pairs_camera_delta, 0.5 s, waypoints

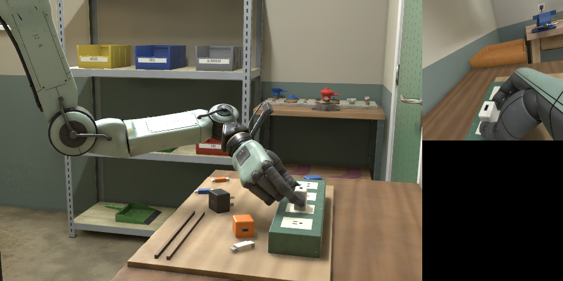R 179 117 1051, 74 67 -8, -26 17 -95, 16, tips 22 32 148, 22 80 150, 8 54 76, -13 51 67. Base. Camera 1201, 1 -98 -20

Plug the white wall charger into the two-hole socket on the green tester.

position x=+0 y=+0 z=+0 rotation rx=+0.1 ry=-0.1 rz=+0.7 grip=+2 thumb thumb_x=+0 thumb_y=-2 thumb_z=+0 index index_x=+0 index_y=+2 index_z=+0 middle middle_x=+0 middle_y=-1 middle_z=+0 ring ring_x=+0 ring_y=+0 ring_z=+0 | base forward=+0 left=+0 turn_left=+0.0
